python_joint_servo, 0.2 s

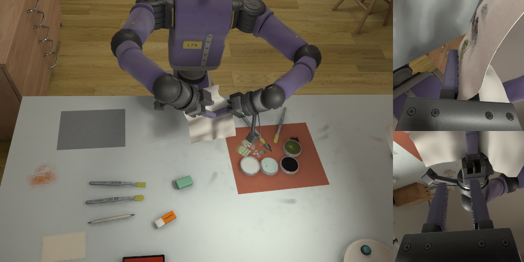R joints 116 22 -92 55 -37 88 131, 442 -9 235, -21 67 -71, -97 -5 24, 25. L joints 95 45 -82 94 -51 65 48, 392 31 140, -13 -77 -63, 19 -64 74, 2. Torso joints 244. Camera 983 -156 958, -54 12 -83, 8 99 9
right.servo_j([2.027, 0.380, -1.600, 0.955, -0.652, 1.533, 2.279])
right.gripper.move(0.025)
left.servo_j([1.656, 0.792, -1.425, 1.649, -0.884, 1.130, 0.841])
left.gripper.move(0.002)
torso.move(0.244)

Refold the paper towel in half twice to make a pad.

right.servo_j([2.094, 0.511, -1.609, 1.159, -0.693, 1.446, 2.363])
right.gripper.move(0.034)
left.servo_j([1.708, 0.804, -1.500, 1.654, -0.839, 1.103, 1.015])
left.gripper.move(0.001)
